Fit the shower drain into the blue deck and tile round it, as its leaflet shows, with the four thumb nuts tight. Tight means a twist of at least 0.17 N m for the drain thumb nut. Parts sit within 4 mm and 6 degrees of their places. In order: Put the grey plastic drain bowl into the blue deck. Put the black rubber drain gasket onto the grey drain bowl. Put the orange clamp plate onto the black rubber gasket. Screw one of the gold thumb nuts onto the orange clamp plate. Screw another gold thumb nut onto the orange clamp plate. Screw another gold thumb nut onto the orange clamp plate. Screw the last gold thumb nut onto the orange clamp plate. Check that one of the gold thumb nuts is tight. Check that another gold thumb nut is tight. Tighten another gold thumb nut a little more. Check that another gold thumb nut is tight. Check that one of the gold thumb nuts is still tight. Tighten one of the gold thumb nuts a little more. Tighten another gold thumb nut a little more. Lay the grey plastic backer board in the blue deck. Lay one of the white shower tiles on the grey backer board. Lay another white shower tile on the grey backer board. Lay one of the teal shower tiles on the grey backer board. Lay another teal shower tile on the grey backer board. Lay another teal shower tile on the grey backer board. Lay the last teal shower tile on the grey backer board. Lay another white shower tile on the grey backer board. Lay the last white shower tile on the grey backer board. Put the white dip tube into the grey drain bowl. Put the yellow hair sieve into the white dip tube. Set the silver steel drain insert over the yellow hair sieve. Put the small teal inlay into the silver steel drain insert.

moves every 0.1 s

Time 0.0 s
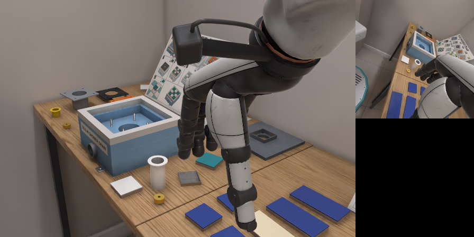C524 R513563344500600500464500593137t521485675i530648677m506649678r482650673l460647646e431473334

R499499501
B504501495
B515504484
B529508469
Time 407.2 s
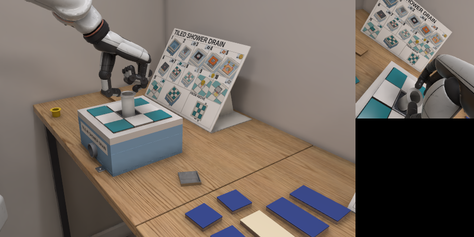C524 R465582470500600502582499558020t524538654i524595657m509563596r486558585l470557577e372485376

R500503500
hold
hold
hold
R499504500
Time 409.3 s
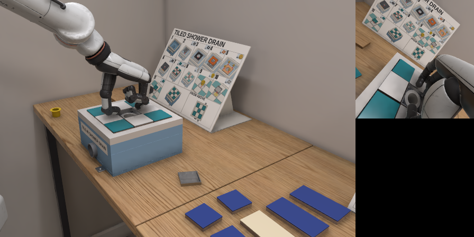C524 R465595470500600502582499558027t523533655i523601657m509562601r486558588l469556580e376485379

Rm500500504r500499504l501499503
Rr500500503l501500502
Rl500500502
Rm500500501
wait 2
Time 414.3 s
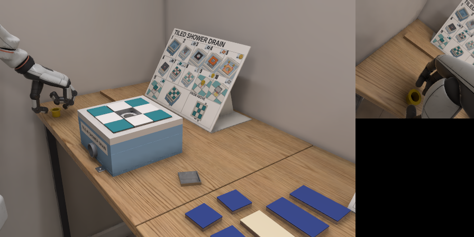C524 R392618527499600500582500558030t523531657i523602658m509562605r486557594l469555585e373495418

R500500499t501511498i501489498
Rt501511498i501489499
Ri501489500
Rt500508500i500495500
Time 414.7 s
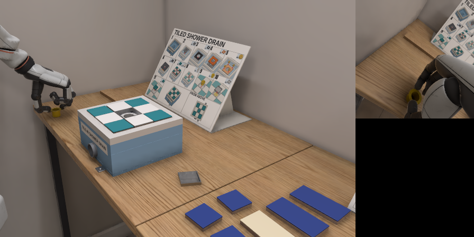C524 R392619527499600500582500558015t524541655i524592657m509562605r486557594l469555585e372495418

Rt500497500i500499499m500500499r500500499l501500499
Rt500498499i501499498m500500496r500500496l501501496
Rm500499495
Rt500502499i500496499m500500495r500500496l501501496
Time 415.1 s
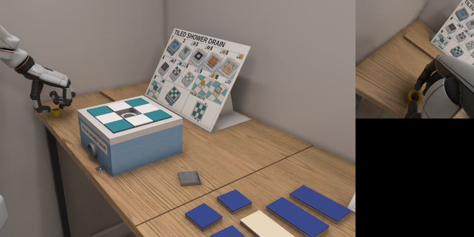C524 R392619527499600500582500558015t524540654i525590656m509561602r486557590l470556581e373495418

Rm500500495r500500496l500501497
Ri500497500m500500496r500500496l500501497
Rt500503500m500500496r500501496l500501497
Rm500501497
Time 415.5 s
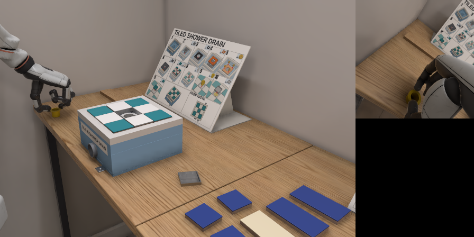C524 R392618527499600501582500558013t524541654i525588656m509561596r486558586l470557578e373495418

Rr499502498
hold
R501495499
R501487499
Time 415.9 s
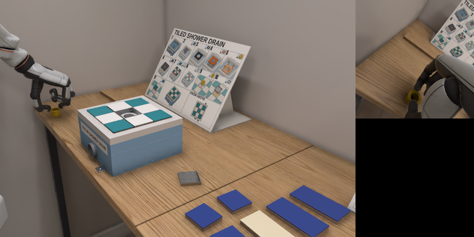C524 R392617527499600500582500558013t524541654i525588656m509562594r486559584l469558577e373495418

R503473497t501503499i501496499l501500499
R506459493
R514454487
R524460480
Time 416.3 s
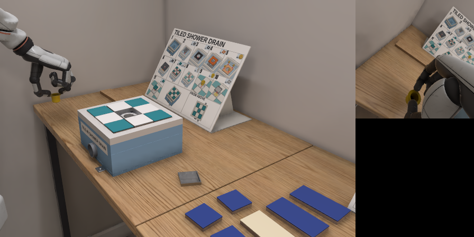C524 R397601524500600501582500558013t524541655i525588656m509562594r486559584l470558576e374490408

R532470474
R536481469
R538487467
R540490466
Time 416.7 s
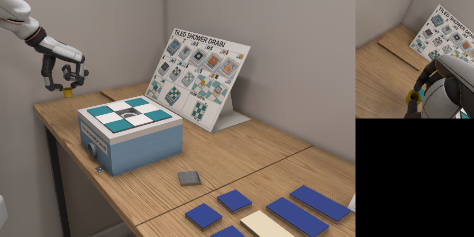C524 R411594513499600501581500558013t524541655i525588656m509562594r486559584l470558576e376487394

R541490467
R541491467
R539491467
R539491466
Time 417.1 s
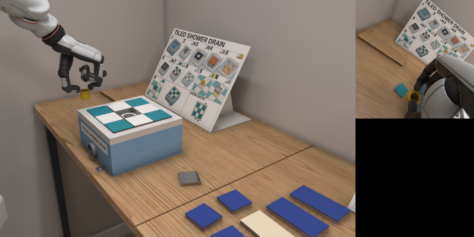C524 R428590499498600501581501558013t525541655i525588656m509562594r486559584l470558576e376485384

R540490467
R539490468
R540490466
R540491466
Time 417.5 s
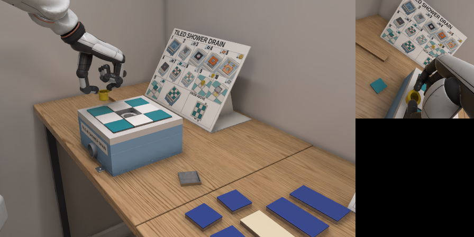C524 R448585483498600501581501558013t525541655i525588656m509562594r486559584l470558576e374485377

R540492466
R539493468
R532498473
R522505481
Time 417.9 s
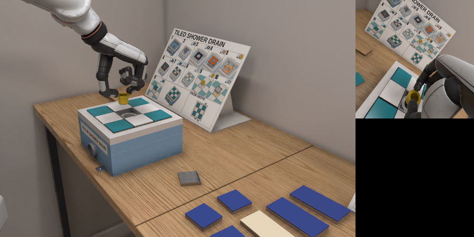C524 R464584471498600501581501558013t524541655i525588656m509562594r486559584l470558576e373485376

R512507490
hold
hold
hold
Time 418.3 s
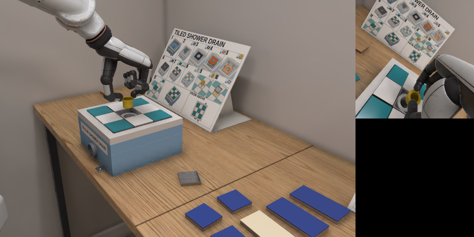C524 R466585470499600501581501558013t525541655i525588656m509562594r486559584l470558576e374485377

R499499500499500499500
R500500500
R500502500500500500500
R500503500
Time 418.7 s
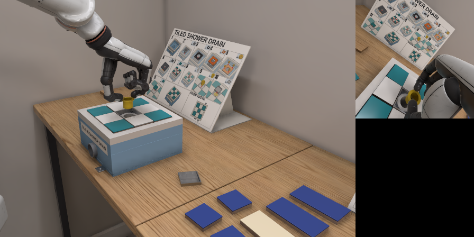C524 R466586470499600500581501558013t525541655i525588656m509562594r486559584l470558576e374485377

R500504500
R499505500
R499505500
R500505500
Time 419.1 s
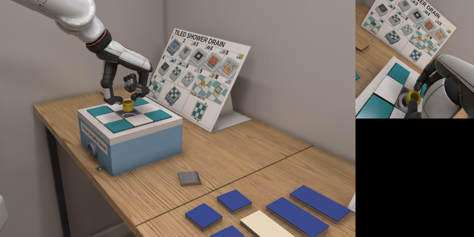C524 R466588470499600500581501558013t525541655i525588656m509562594r486559584l470558576e374485378

R500505500
R500505500
R499504500
R499504500
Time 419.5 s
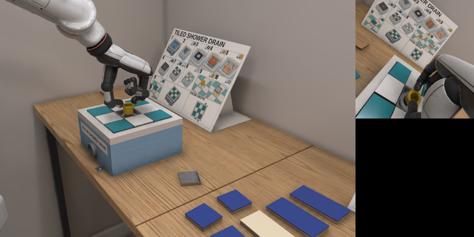C524 R466590470499600500581501558013t525541655i525588656m509562594r486559584l470558576e375485379

R500504500
R500505500
R500505499
R499505499
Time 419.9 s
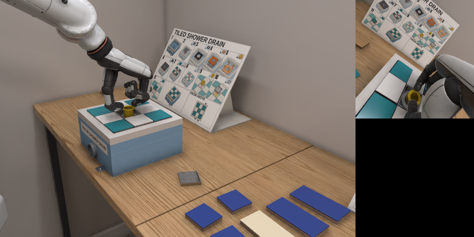C524 R466592470499600500581501558013t525541655i525588656m509562594r486559584l470558576e376485379

R499504499
R500504500
R500504500
R500504500
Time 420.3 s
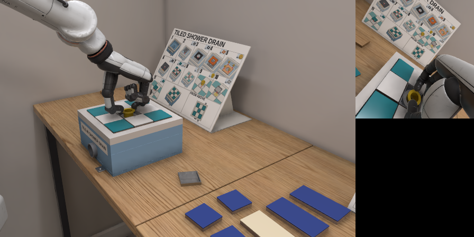C524 R466595470499600500581501558013t525541655i525588656m509562594r486559584l470558576e377485380

R499502500
hold
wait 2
R500500499
hold
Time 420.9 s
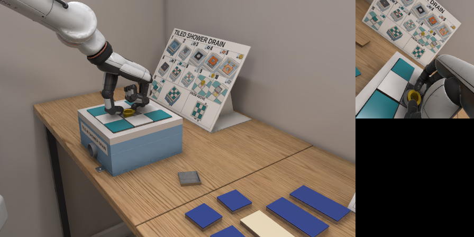C524 R466595470499600500581501558013t525541655i525588656m509562594r486559584l470558576e377485380

Rt500501500i500498500
Rt501500500i500499500l500500501
Rt500499500i500501500l500500501
Rt500498500i500502500l501500500
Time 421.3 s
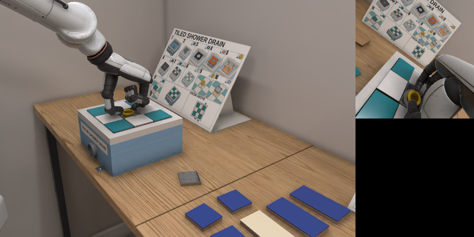C524 R466595470499600500581501558014t525540655i525588657m509562594r485559584l469558577e377485380

Rt500497500i500503500l501500499
Rt500496500i500504500
Rt499497500i499507500m500499504r500500503l500499502
Rt499499500m500499507r501497505l501498505
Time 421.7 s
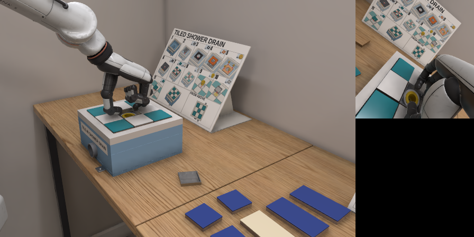C524 R466595470499600500581501558020t524537655i525594657m509562597r486559585l469557577e377485380

Rm500500508r500497505l501498505
Rm500500506r500498505l501499506
Ri499501500m499500504l500500502
Rr500500503l500500503
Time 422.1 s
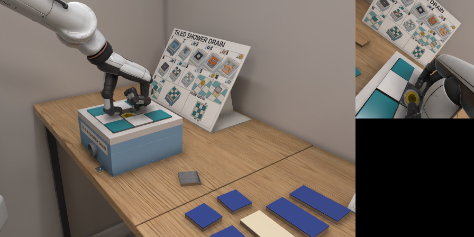C524 R466595470499600500581501558021t524537655i524596656m509561605r486556592l469556583e377485380

Rr500501502
Rr500501502
hold
hold
Rl501500500
hold
R499500501m500500501
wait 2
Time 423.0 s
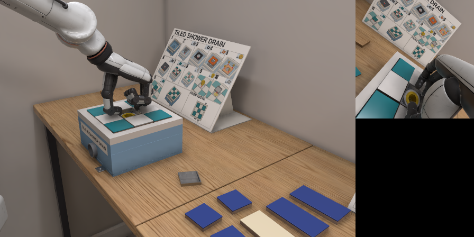C524 R466595470499600500581501558021t524537655i524596656m508561605r486557594l470556585e377485380

hold
R501490499501498501500t500495500i499506500
R502481497501495501500t499494502i498508502
R508482491501492501500i499506502
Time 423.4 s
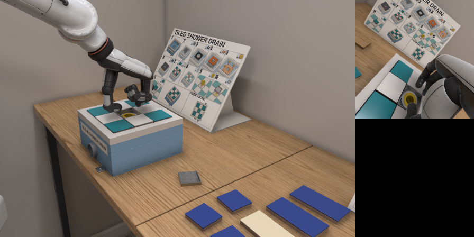C524 R466591470498600501579501561027t523533655i523601657m508561606r486557594l470556585e375485379

R514491484500490501500i500501501
R517496482501489501500i500499500
R517496483501488501500
R518499480501487501500
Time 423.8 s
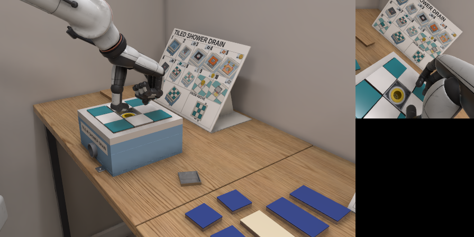C524 R473588463497600502568501573030t523531657i523602658m508561606r486557594l470556585e377485380

R520503478501487501500
R522506476501486501500
R525507475500485502500
R528508471501481502500
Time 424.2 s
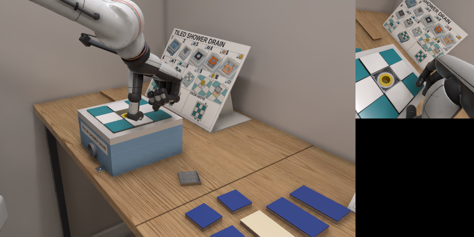C524 R483590454494600502551501586030t523531657i523602658m508561606r486557594l470556585e386486383

R531509467501477502500
R534511464501476503500
R537514462500475504500
R536522464499474504500
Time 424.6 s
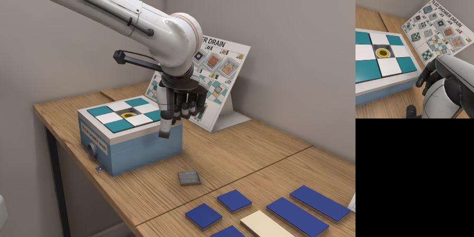C524 R498595439490599502517500599030t523531657i523602658m508561606r486557594l470556585e409492385

R531530469499474503500
R521533478499479503500
R510530488499487502500
R502519496498493501500
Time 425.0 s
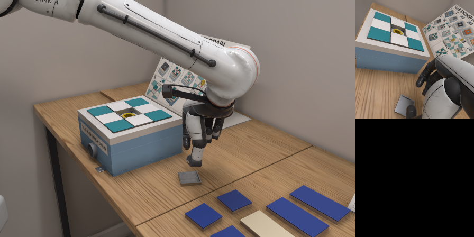C524 R508606430486599499489499599030t523531657i523602658m508561606r486557594l470556585e430505385

R500508499
hold
hold
R498501500
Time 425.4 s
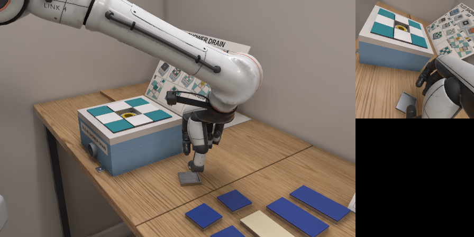C524 R508610429486599497484501599030t523531657i523602658m508561606r486557594l470556585e432507386

R497507500
R496514499501500500500
R496520499
R497523499
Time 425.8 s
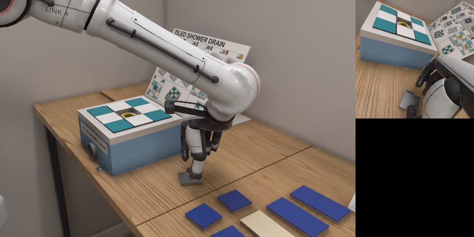C524 R507615429486599498484500599030t523531657i523602658m508561606r486557594l470556585e433508386

R498521499
R499516499
R499508500
R499502500500500500500
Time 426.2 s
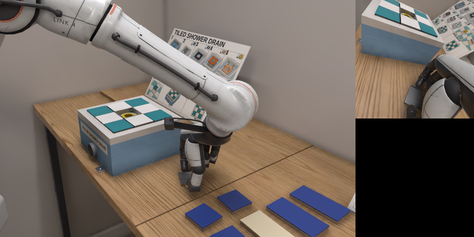C524 R507623428485599498485500599030t523531657i523602658m508561606r486557594l470556585e436510386

hold
hold
Rt501503498i501497498
Rt501505498i501495498
hold
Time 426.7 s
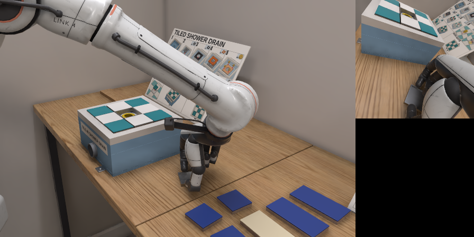C524 R507622428485599498485500599026t523533655i524600657m508561606r486557594l470556585e436510386

Ri500499500
Rt499499500i500498499m500500499
Rt500501500i501496499m501500496r500500496l500500497
Rm501499495l501500496
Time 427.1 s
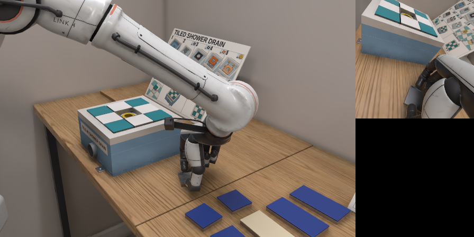C524 R507622428485599498485500599026t523533655i524599656m509561604r486557593l470556584e436510386

Rt501505498i501495499m500500495r500500496
Rm500500495r500500496l501501496
Ri500495499m500500495r500500496
Rm500500496r500501496l501501497
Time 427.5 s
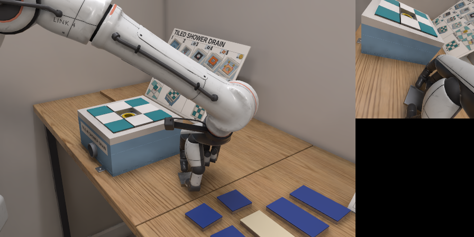C524 R507622428485599498485500599026t523533655i524598656m509561597r486557587l470557578e436510386

Rm500500496r500501496l500501497
Rm500500496r500501496l500501497
R499498501
R499491501500501500500m500501497r499501497l500501497
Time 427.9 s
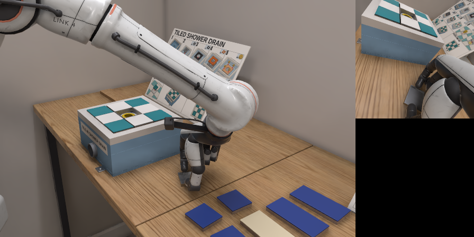C524 R507622429485599498485500599025t524533655i524598657m509561592r486558583l470558575e436510386

R499481500500502500500
R499466499500506500500
R498454501500511500500m500502499r500502499
R494450505500516500500
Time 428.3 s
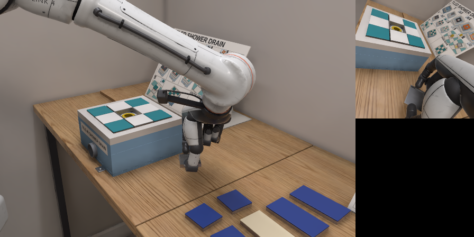C524 R506606429485599500497500600027t524533655i524598657m509563590r486559580l469559573e429504385

R489452510500520500500
R481460519500524500500
R473469527500526500500
R467480532500525500500
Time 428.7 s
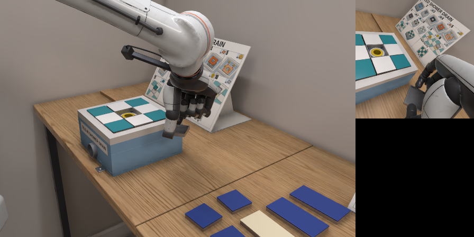C524 R499592436485599504529500596027t524533655i524598657m509564590r486560580l469559573e408492384

R465488535500523499500
R463492537501522499500
R464494536501520499500
R465494535500518499500
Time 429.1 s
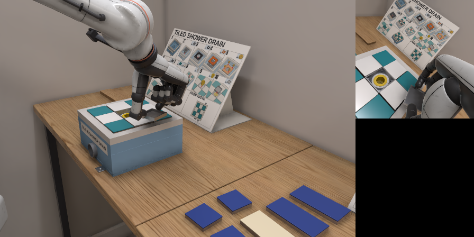C524 R482588453488599509562500579027t524533655i524598657m509564590r486560580l469559573e386486382

R467494534500516499500
R470495532501513500500
R471497531501511500500
R474500527501510500500
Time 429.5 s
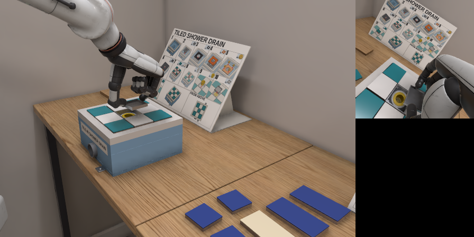C524 R469586467490599511576500565027t524533655i524598657m509564590r486560580l469559573e375485378

R481504519501510500500
R489507512501508500500
R495505505
hold
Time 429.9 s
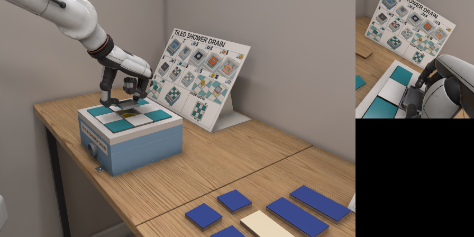C524 R465589471492599513581499558027t524533655i524598657m509564590r486560580l469559573e374485377

hold
hold
R500500500500500501500
R500502500500501502500
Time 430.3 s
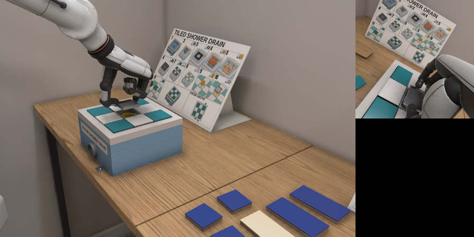C524 R464589471491599513582500558027t524533655i524598657m509564590r486560580l469559573e374485377

R500504500501501503500
R500503500501500503500
R501503499501500502500
R500502499501500502500
